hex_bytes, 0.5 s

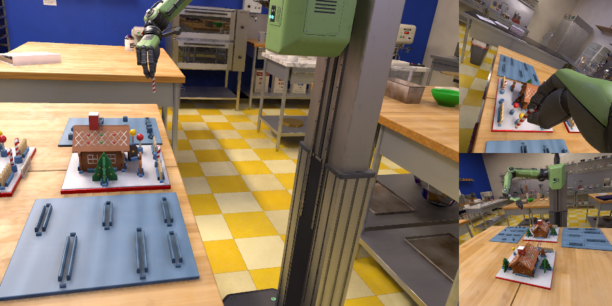R -242 238 1275, 7 96 -28, -18 -26 -95, 1, tips 16 39 125, 23 55 125, 6 53 126, -10 43 57. Base. Camera 471, 3 36 93, 100 -8 0

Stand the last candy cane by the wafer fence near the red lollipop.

8FF88AB066CB631BF9FFF8008008008008008008008008007FF8117F1800800800
